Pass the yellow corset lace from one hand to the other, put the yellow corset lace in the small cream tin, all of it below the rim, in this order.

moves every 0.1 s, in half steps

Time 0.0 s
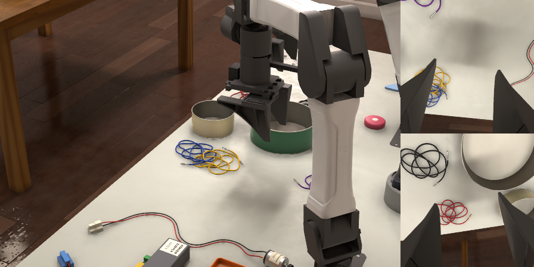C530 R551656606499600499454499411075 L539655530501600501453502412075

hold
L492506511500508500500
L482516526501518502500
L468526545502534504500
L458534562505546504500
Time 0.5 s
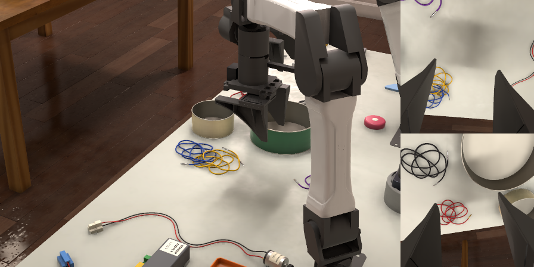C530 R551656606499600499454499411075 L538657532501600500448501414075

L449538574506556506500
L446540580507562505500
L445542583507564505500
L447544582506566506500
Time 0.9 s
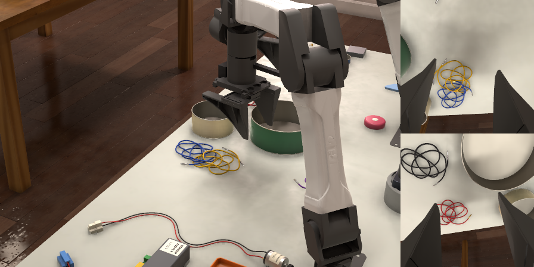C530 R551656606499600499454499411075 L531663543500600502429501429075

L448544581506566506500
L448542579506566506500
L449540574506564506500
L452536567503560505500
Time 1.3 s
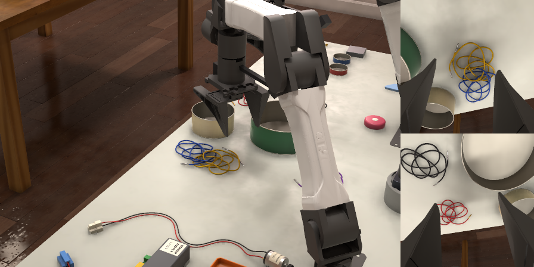C530 R551656606499600499454499411075 L524669556498600506412501452075

L463530550502550504500
L477518529
hold
hold
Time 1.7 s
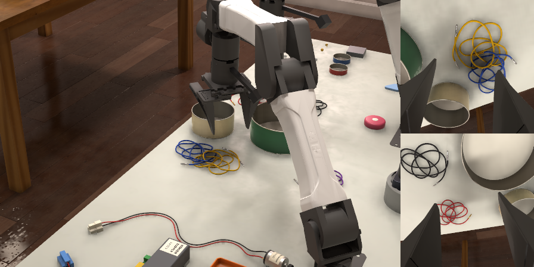C530 R551656606499600499454499411075 L520673563498600508405500469075

L501506497
L506524503497498499500
L511548512497492499500
L514576522499486498500
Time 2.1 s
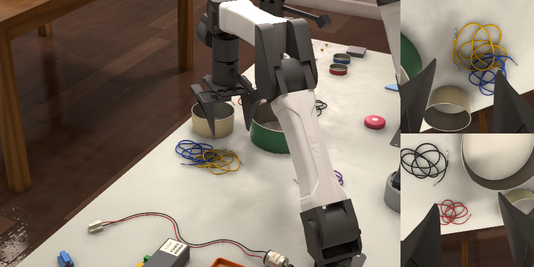C530 R551656606499600499454499411075 L520675562498600506404500471075

L513592532501480497500
L507592533
L503578530
L500560525
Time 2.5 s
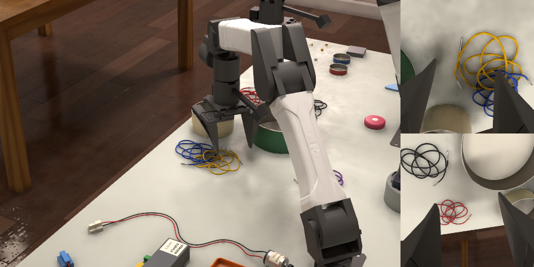C530 R551656606499600499454499411075 L522687564500600503407501464075

L497542520
L497528515505496502500
hold
hold
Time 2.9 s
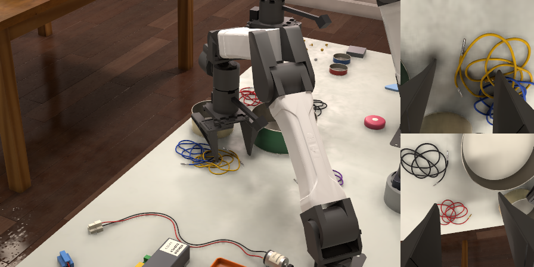C530 R551656606499600499454499411075 L522692565499600505407501463075

hold
L501510506503498501460
L503512505503498501460
L506512506504498500460
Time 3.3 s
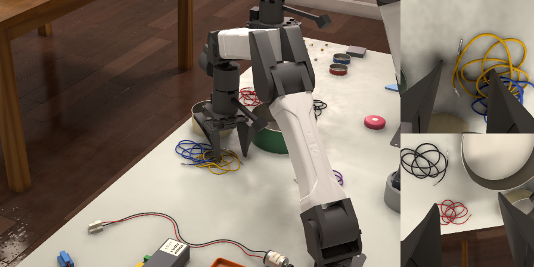C530 R551656606499600499454499411075 L521692565497600504407498463049

L510512510504498495460
L512510514506498494490
L514510517507500492495
L511510517508500493493
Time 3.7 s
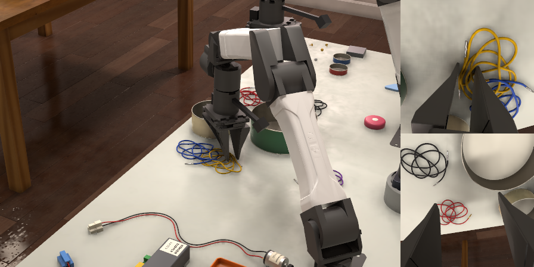C530 R551656606499600499454499411075 L522692564497600504407498462022

L506510515506500494479
hold
L510510515
L514504513
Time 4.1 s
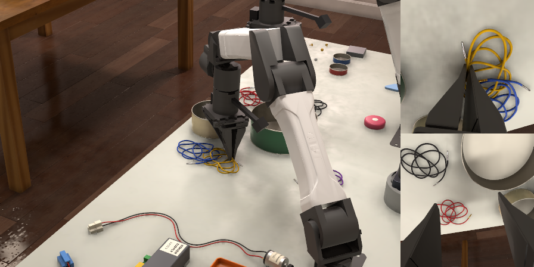C530 R551656606499600499454499411075 L521692564496600503407498462004

L518498508
L526492502
L535488492
L541488484
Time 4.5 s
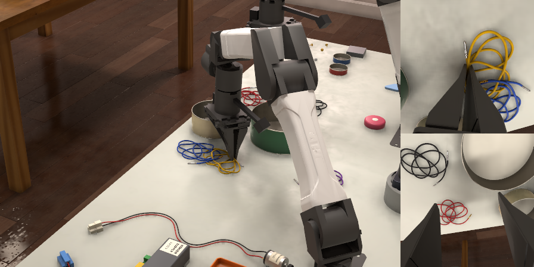C530 R551656606499600499454499411075 L523691564497600505407499463004

L541488480
L536490483
L528494489
L519496497504496500500
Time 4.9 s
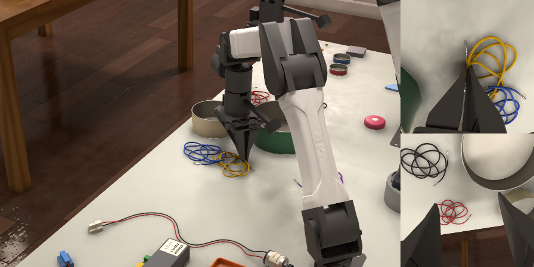C530 R551656606499600499454499411075 L529690559499600504407500463004

hold
hold
hold
hold
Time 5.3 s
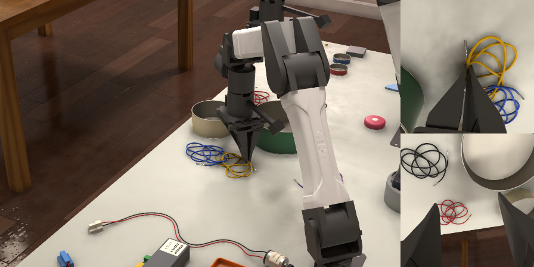C530 R551656606499600499454499411075 L530690559499600505407500463004

hold
hold
hold
hold
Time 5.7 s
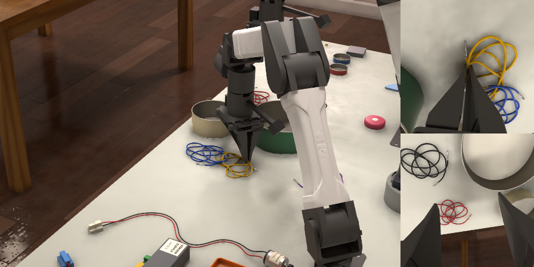C530 R551656606499600499454499411075 L530690559499600505407500463004

hold
R485504494500492504460 L501496502509500504500
R471508489502484508460 L501494502515502510500
R446514481501472515460 L498492501526504518500
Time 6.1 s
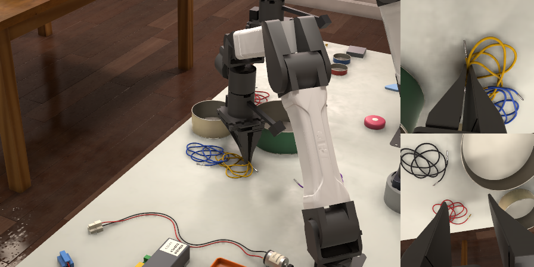C530 R550656605499600499455499411041 L530690558498600506407500463004

R427518474502460520460 L494492506535508526500
R414522472503454526500 L488492511541508532500
R406522470504450528500 L483492519545510537500
R405522468504448528500 L478490526549510539500
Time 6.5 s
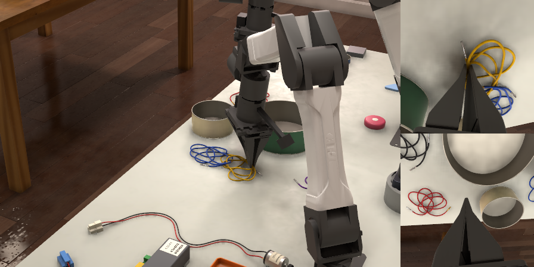C530 R541658601491600499472497404000 L532689555488598518406495466004

R402524467502446529500 L477488529552510540500
R405524463502444529500 L476484531553512542500
R408526457501444527500 L476480531553512542500
R411526451496442523500 L477478533548510538500
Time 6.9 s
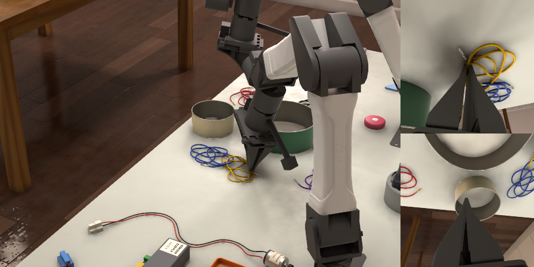C530 R529662596480598497496497400000 L531689554475589537406487469004

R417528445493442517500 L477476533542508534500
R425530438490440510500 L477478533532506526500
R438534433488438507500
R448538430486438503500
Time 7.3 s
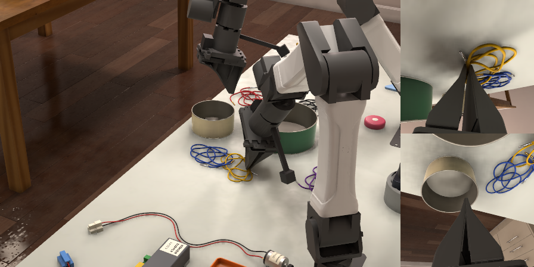C530 R517666588474596489522495403000 L529688556467580551407481470004

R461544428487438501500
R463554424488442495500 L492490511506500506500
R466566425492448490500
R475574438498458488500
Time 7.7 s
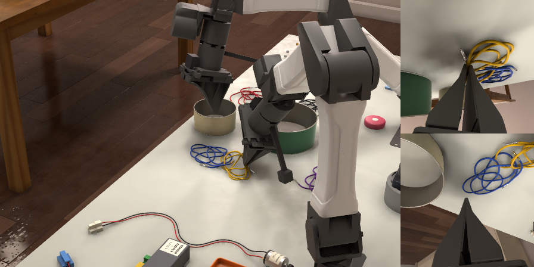C530 R508673577476595478547491412000 L529687557466577554407481469004

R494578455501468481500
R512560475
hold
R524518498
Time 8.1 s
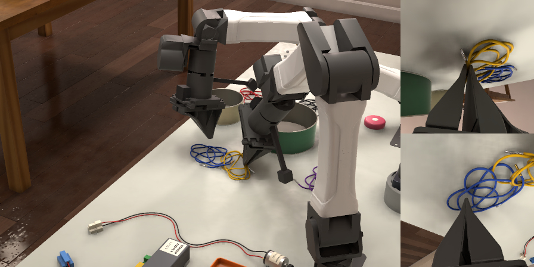C530 R504683571483596476557489419000 L529687558466577554407480469004

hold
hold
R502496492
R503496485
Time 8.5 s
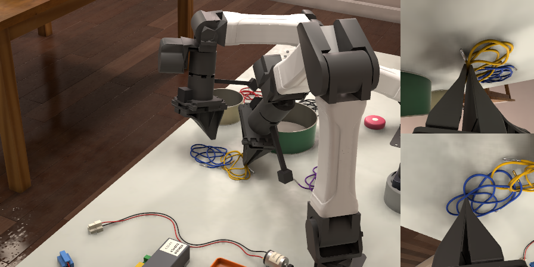C530 R508685571489597477557487419000 L529687558466577554407480469004

R504498477
R503506473
R496514472
R490522478
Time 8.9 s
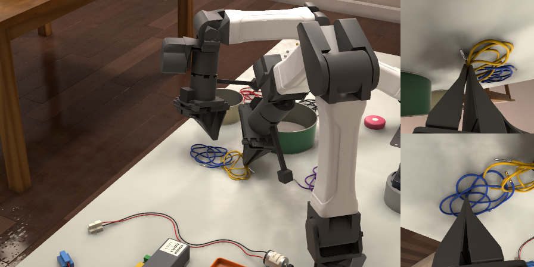C530 R510686569491597477558486420000 L529687558466577554407480469004

R488524486
R486522492
hold
hold
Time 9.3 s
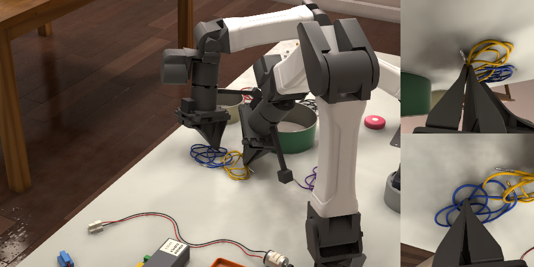C530 R510691568490597477558486420000 L529687558466577554407480469004

R488498495
hold
hold
hold
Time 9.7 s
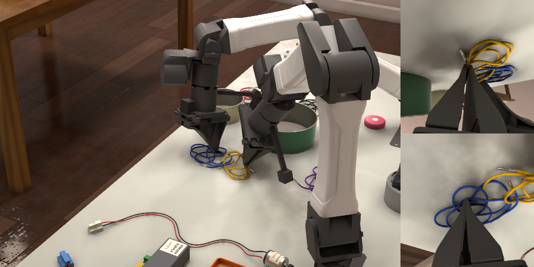C530 R510691568489597477558487420000 L529687558466577554407480469004

hold
R491498496 L501490497
R488502495 L508484489
L516476480
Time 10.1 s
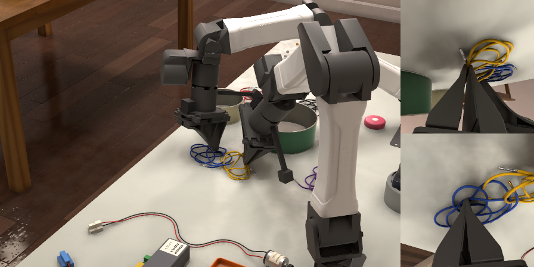C530 R510691568489597477558487420000 L529686557466577554407480469004

L525472470
L529472461
L531474456
L527478458
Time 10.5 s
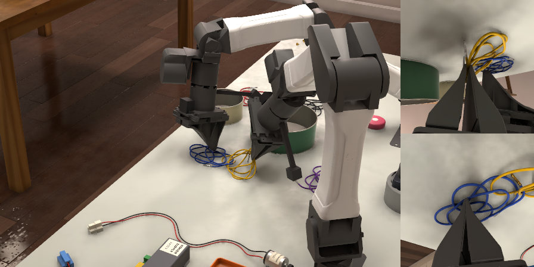C530 R509691567488596476558488420000 L534681554466575557407480470004

L522484461
L515490469
hold
hold
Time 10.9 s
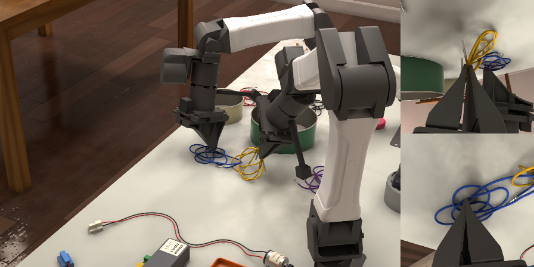C530 R509691567488596476559488420000 L537679551466575556407480470004

hold
hold
hold
L502492487
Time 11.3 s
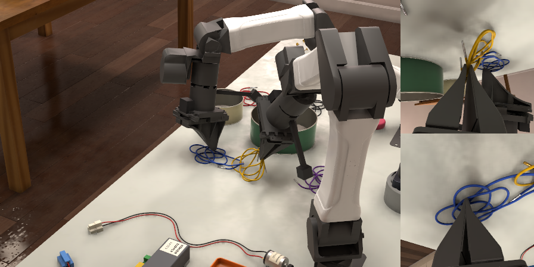C530 R509691567488596476559488420000 L537679550466576555407480469004

L507482483
L513466474
L517454465
L519444460
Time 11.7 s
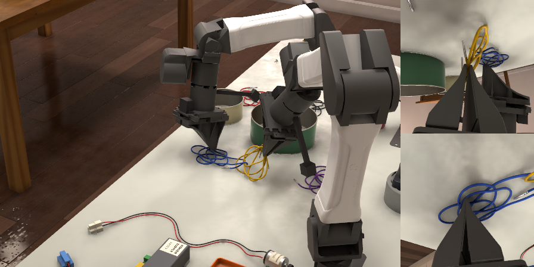C530 R509691567488596476559488420000 L539675549466575557407480470004

L517442456
L513444454
L506444453
L504442452
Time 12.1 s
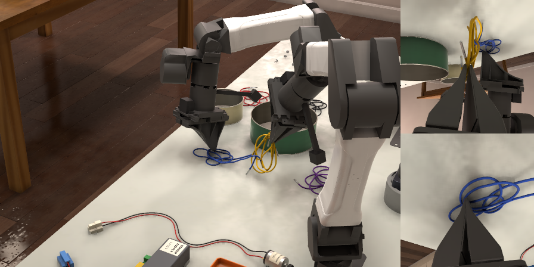C530 R509691567488596476559488420000 L542665545466574558407481469004

L501440452
L500448454
L500458459
L500476466
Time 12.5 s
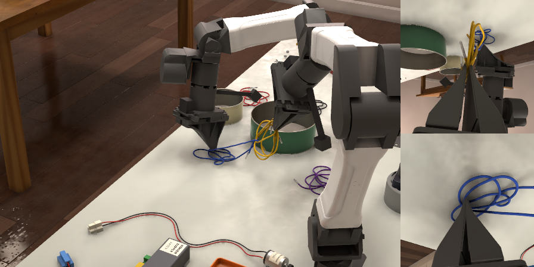C530 R509691567488596476559488420000 L542655541466574557407481469004

hold
L498498480
hold
hold
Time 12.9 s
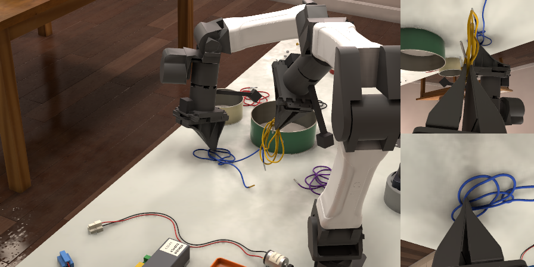C530 R509691567488596476559488420000 L542654538466576555407480469004

hold
hold
hold
hold
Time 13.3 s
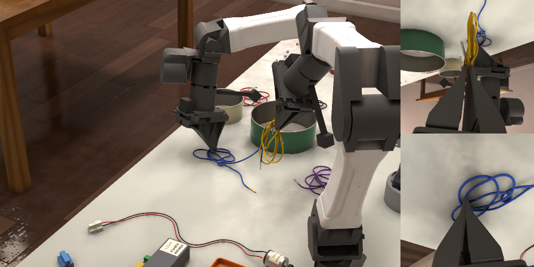C530 R509691567488596476559488420000 L542654538466576555407480469004

hold
hold
hold
hold
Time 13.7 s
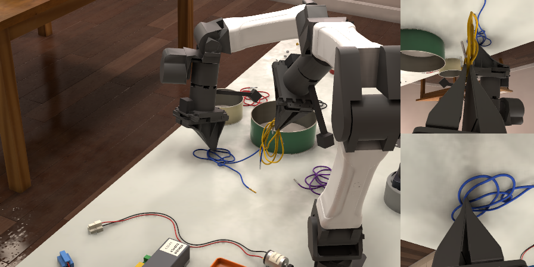C530 R509691567488596476559488420000 L542654538466576555407480469004

hold
hold
hold
hold
